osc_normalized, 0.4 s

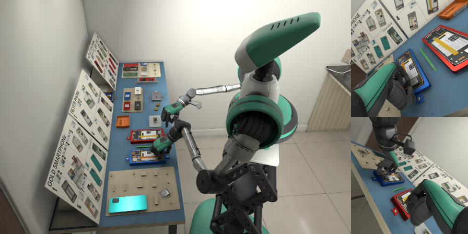R 436 -146 924, 26 35 -90, 55 71 43, 0, tips 21 44 80, 17 48 124, 6 44 74, -10 40 66, -22 39 59. L 416 32 874, 0 0 -100, -92 -39 0, 5, tips 18 -32 106, 18 -61 108, 7 -44 66, -10 -41 59, -22 -41 54. Base. Camera 88 1031 1941, 19 -76 -62, -97 -26 2

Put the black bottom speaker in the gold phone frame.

[0.000, 0.000, 0.000, 0.000, 0.000, 0.000, 1.00, 0.000, 0.000, 0.000, 0.000, 0.000, 0.000, 0.000, 0.000, 0.000, 0.000, 0.000, 0.000, 0.000, 0.000, 0.000, -0.001, 0.001, -0.031, 0.012, -0.008, -0.014, 0.96, 0.000, 0.000, 0.000, 0.000, 0.000, 0.000, 0.000, 0.000, 0.000, 0.000, 0.000, 0.000, 0.000, 0.000, 0.000, 0.000, 0.000, 0.000]
